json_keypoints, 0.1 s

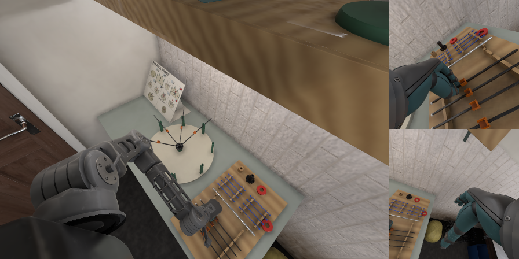R 361 -49 1301, 0 0 -100, 100 0 0, 96, tips 15 -12 123, 21 106 124, 4 106 125, -13 107 122. L 328 176 814, 0 1 -100, -96 -27 0, 0, tips 15 -39 124, 23 -54 125, 6 -54 125, -10 -41 63. Base. Camera 190 70 1641, 25 58 -78, 92 -40 0
{"right": {"points": [360.9, -49.2, 1420.7, 302.8, -49.2, 1300.7, 418.8, -49.2, 1300.6], "thumb": [15.0, -12.1, 123.1], "index": [21.1, 105.7, 124.2], "middle": [4.0, 106.3, 125.3], "ring": [-12.5, 106.7, 121.6]}, "left": {"points": [327.4, 175.1, 933.9, 318.0, 173.0, 813.9, 337.2, 178.5, 813.9], "thumb": [14.9, -39.3, 123.6], "index": [23.2, -54.3, 124.9], "middle": [6.4, -54.2, 124.9], "ring": [-9.9, -40.6, 62.9]}, "base": [0.0, 0.0, 0.000]}

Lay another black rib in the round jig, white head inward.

{"left": {"points": [327.4, 175.0, 934.1, 318.1, 173.0, 814.0, 337.3, 178.4, 814.1], "thumb": [15.7, -48.3, 120.3], "index": [22.6, -49.2, 123.2], "middle": [5.4, -49.2, 123.1], "ring": [-9.9, -40.6, 60.5]}}
